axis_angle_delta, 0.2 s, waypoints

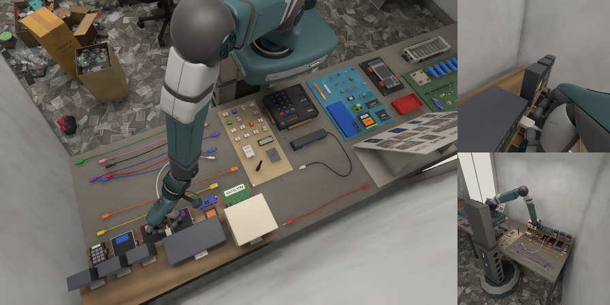R 407 -485 920, 46 -3 -89, 5 -100 5, 10, tips 17 29 106, 17 66 108, 6 43 70. Base. Camera 519 -356 1690, -33 18 -93, 40 92 3

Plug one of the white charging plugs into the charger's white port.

position: -0.9 -0.1 -0.6; rotation: -0.15 0.57 -0.80 0.4; thumb: 0.0 0.0 0.0; index: 0.0 -0.1 0.1; middle: 0.0 0.1 0.3
base: 0.0 0.0 0.0
